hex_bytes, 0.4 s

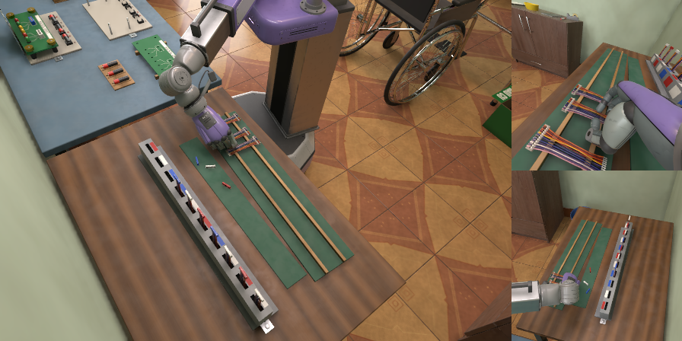R -21 782 666, 35 91 23, 56 0 -83, 0, tips 17 33 104, 18 61 104, 7 34 82, -8 31 73, -18 32 66. Base. Camera 1593, 6 81 58, 100 -7 0

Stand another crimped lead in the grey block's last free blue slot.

8728196638186957EBFF5800800800800800800800800800800800800800800800800800800
